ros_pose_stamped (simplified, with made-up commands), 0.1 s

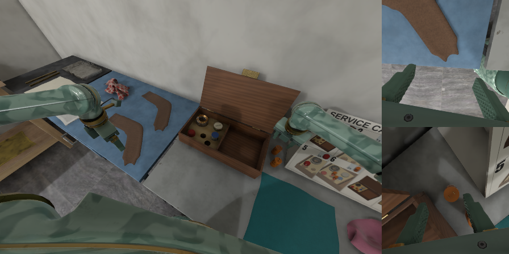R 544 -304 105, 19 -17 -97, -64 -77 1, 54. L 324 379 174, 0 1 -100, -43 -90 -1, 88. Base. Head 14 52. Camera 132 19 609, 60 16 -78, 25 -97 0
right_pose: {position: {x: 0.5444, y: -0.3041, z: 0.1050}, orientation: {x: 0.932, y: -0.337, z: 0.119, w: 0.049}}
right_gripper: {position: 0.0543}
left_pose: {position: {x: 0.3240, y: 0.3786, z: 0.1739}, orientation: {x: -0.975, y: 0.220, z: 0.003, w: 0.006}}
left_gripper: {position: 0.0881}
base: {forward: 0.0000, left: 0.0000, turn_left: 0.000}
head: {pan: 0.253, tilt: 0.899}

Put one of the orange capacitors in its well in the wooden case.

right_pose: {position: {x: 0.5442, y: -0.3175, z: 0.1045}, orientation: {x: 0.923, y: -0.361, z: 0.120, w: 0.056}}
left_pose: {position: {x: 0.3240, y: 0.3789, z: 0.1737}, orientation: {x: -0.975, y: 0.220, z: 0.003, w: 0.006}}
head: {pan: 0.253, tilt: 0.898}
